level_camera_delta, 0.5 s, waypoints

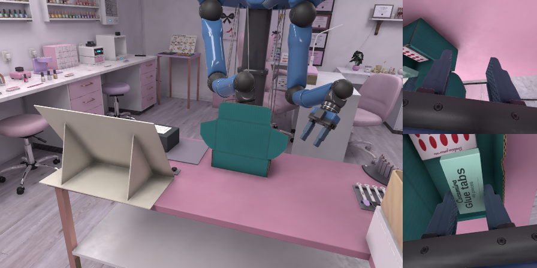R 207 434 1010, 19 98 -6, 33 -1 94, 39. L 429 416 969, -48 83 -28, 52 1 -85, 50. Base. Camera 546, 1 39 92, 100 -4 0

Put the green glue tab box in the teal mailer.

R532568491499499500494 L500500500 B500500500
